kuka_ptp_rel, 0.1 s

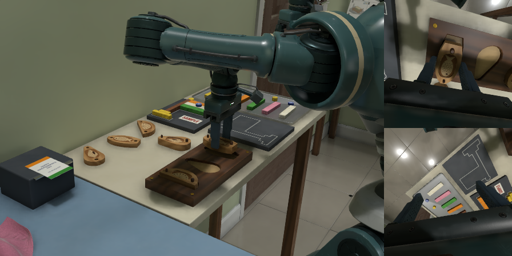R joints 103 27 -86 103 -76 97 -103, 412 -64 1061, 0 0 -100, 0 100 0, 110. L joints 100 58 -118 128 82 -71 96, 343 221 877, 0 0 -100, -43 90 0, 46. Torso joints 386. Base. Camera -534 848 1384, 78 -48 -41, -51 -86 4

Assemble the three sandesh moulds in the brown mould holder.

L: PTP_REL {A1 -0.33, A2 0.23, A3 -0.20, A4 0.68, A5 -0.71, A6 0.13, A7 0.61}
L: GRIP(34.4)
